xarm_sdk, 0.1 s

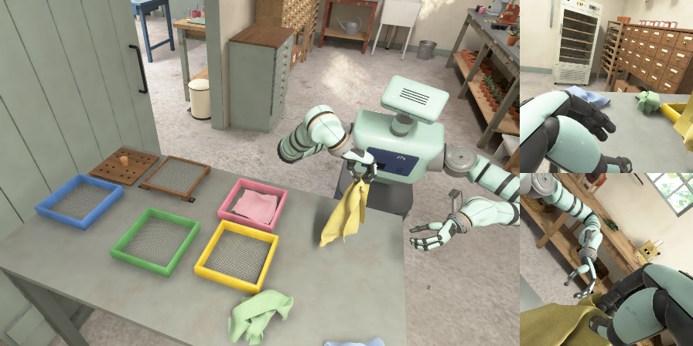R 549 -125 342, -1 19 -98, -11 98 19, 0, tips 14 33 103, 17 46 104, 3 47 104. L 518 76 161, 0 -86 -51, -100 2 -4, 31, tips 13 -18 105, 18 -61 106, 3 -61 105. Base. Camera 1230 -202 858, -74 -22 -63, -32 95 4
right.set_servo_cartesian([548.7, -125.1, 342.1, 169.0, 0.9, -173.6])
right.set_gripper_position(3)
right.move_thumb(13.9, 33.4, 102.6)
right.move_index(17.4, 45.8, 104.4)
right.move_middle(3.5, 46.6, 103.8)
left.set_servo_cartesian([518.3, 76.1, 160.7, -175.5, -59.3, -95.3])
left.set_gripper_position(322)
left.move_thumb(12.6, -17.8, 104.8)
left.move_index(17.6, -60.9, 105.7)
left.move_middle(3.1, -61.0, 105.2)
base.move(0.0, 0.0, 0.0)

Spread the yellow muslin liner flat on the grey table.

right.set_servo_cartesian([551.4, -125.2, 339.1, 169.3, 0.7, -172.6])
right.set_gripper_position(0)
right.move_thumb(14.4, 41.4, 99.6)
right.move_index(17.4, 38.8, 102.4)
right.move_middle(3.6, 44.6, 102.8)
left.set_servo_cartesian([515.7, 73.6, 160.9, -178.2, -59.8, -92.3])
left.set_gripper_position(323)
left.move_thumb(12.6, -17.8, 104.9)
left.move_middle(3.1, -61.7, 105.3)
base.move(0.1, 0.1, 0.0)
